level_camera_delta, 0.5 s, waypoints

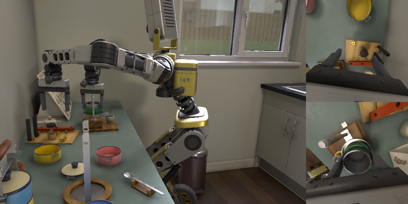R -299 359 1274, 0 100 0, -100 0 1, 80. L -400 303 1041, 0 100 0, -100 0 8, 90. Base. Camera 465, 1 25 97, 100 -3 0

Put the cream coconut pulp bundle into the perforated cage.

R500501500500500500521 L500500500500500500445 B500500500
